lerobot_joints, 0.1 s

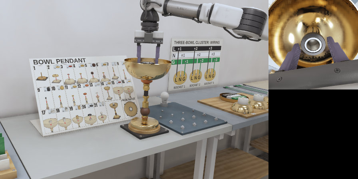R joints -87 104 88 61 79 99 65, 603 525 284, -1 0 -100, -65 -76 0, 59. Torso joints 650. Base. Camera -248 1183 425, 80 -56 -23, -57 -82 4
{"j1.pos": -86.7, "j2.pos": 103.9, "j3.pos": 88.0, "j4.pos": 61.4, "j5.pos": 78.9, "j6.pos": 98.7, "j7.pos": 64.6, "grip.pos": 54, "t1.pos": 650.1, "forward.pos": 0.0, "left.pos": 0.0, "turn_left.pos": 0.0}

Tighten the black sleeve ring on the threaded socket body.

{"j1.pos": -86.7, "j2.pos": 104.5, "j3.pos": 89.0, "j4.pos": 61.2, "j5.pos": 77.7, "j6.pos": 98.2, "j7.pos": 40.0, "grip.pos": 54, "t1.pos": 650.1, "forward.pos": 0.0, "left.pos": 0.1, "turn_left.pos": 0.0}
